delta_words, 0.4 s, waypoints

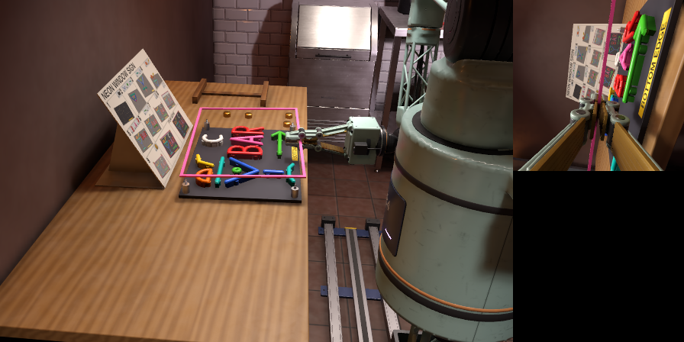R 118 612 1312, -100 -1 0, -1 100 3, 3. Base. Camera 694, 1 48 88, 100 -2 0

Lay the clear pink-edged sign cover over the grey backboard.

R left 2 down 39 near 5 tipnear 1 cw 1 tipleft 3 close 3 B500500500
